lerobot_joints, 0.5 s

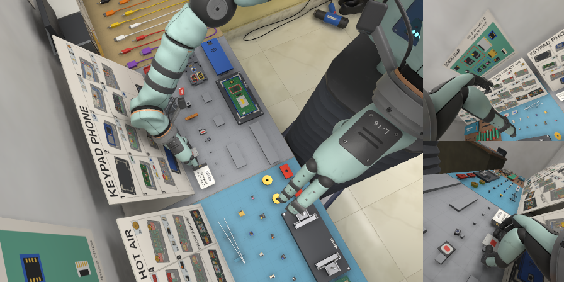R joints 73 42 -126 46 -17 66 69, 484 -275 5, -31 5 -95, 32 95 -6, 13, tips 14 21 91, 14 58 92, 5 36 63. L joints 126 38 -87 90 120 -95 108, 470 -29 463, 0 0 -100, -100 0 0, 81, tips 13 10 103, 18 -89 104, 3 -90 105. Torso joints 354. Base. Camera 614 -52 799, -23 -25 -94, -71 70 -1
{"right_j1.pos": 73.4, "right_j2.pos": 42.2, "right_j3.pos": -126.0, "right_j4.pos": 46.2, "right_j5.pos": -17.3, "right_j6.pos": 66.2, "right_j7.pos": 68.7, "right_grip.pos": 17, "right_thumb_x.pos": 14.2, "right_thumb_y.pos": 21.1, "right_thumb_z.pos": 90.8, "right_index_x.pos": 14.2, "right_index_y.pos": 57.8, "right_index_z.pos": 91.9, "right_middle_x.pos": 5.1, "right_middle_y.pos": 36.5, "right_middle_z.pos": 62.8, "left_j1.pos": 126.3, "left_j2.pos": 38.2, "left_j3.pos": -87.0, "left_j4.pos": 90.4, "left_j5.pos": 119.8, "left_j6.pos": -94.8, "left_j7.pos": 108.5, "left_grip.pos": 100, "left_thumb_x.pos": 12.7, "left_thumb_y.pos": 10.3, "left_thumb_z.pos": 103.3, "left_index_x.pos": 17.8, "left_index_y.pos": -89.0, "left_index_z.pos": 104.3, "left_middle_x.pos": 3.4, "left_middle_y.pos": -89.5, "left_middle_z.pos": 105.2, "t1.pos": 354.3, "forward.pos": 0.0, "left.pos": 0.0, "turn_left.pos": 0.0}

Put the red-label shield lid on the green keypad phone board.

{"right_j1.pos": 73.1, "right_j2.pos": 41.9, "right_j3.pos": -126.0, "right_j4.pos": 45.6, "right_j5.pos": -17.3, "right_j6.pos": 66.5, "right_j7.pos": 68.6, "right_grip.pos": 7, "right_thumb_x.pos": 14.6, "right_thumb_y.pos": 26.0, "right_thumb_z.pos": 90.6, "right_index_x.pos": 15.2, "right_index_y.pos": 52.8, "right_index_z.pos": 91.9, "right_middle_x.pos": 5.3, "right_middle_y.pos": 36.6, "right_middle_z.pos": 62.2, "left_j1.pos": 126.3, "left_j2.pos": 38.1, "left_j3.pos": -87.0, "left_j4.pos": 90.3, "left_j5.pos": 119.8, "left_j6.pos": -94.8, "left_j7.pos": 108.4, "left_grip.pos": 100, "left_thumb_x.pos": 12.7, "left_thumb_y.pos": 10.3, "left_thumb_z.pos": 103.3, "left_index_x.pos": 17.8, "left_index_y.pos": -89.0, "left_index_z.pos": 104.3, "left_middle_x.pos": 3.4, "left_middle_y.pos": -89.5, "left_middle_z.pos": 105.2, "t1.pos": 354.3, "forward.pos": 0.0, "left.pos": 0.0, "turn_left.pos": 0.0}
